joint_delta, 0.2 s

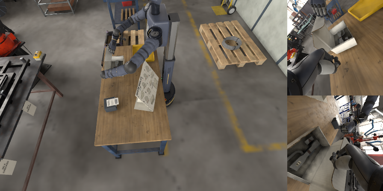R joints 45 34 -62 109 48 -54 -35, 523 -28 201, 52 -1 -86, 3 100 0, 0, tips 34 65 102, 21 43 64, 6 40 63, -10 38 59, -22 38 55. L joints 84 53 -117 78 -42 45 96, 534 281 137, 0 0 -100, -17 98 0, 0, tips 34 -65 102, 20 -42 63, 5 -41 64, -10 -37 59, -22 -38 54. Torso joints 822. Base. Camera 185 1219 1280, 2 -53 -85, -100 6 -6

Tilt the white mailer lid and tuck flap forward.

R457500494501368566502500t500501500i500500499m500500500r500500500l501500500 L499498501497501502499500t499500500i500500500m500500500r500500500l500501501 B500500500
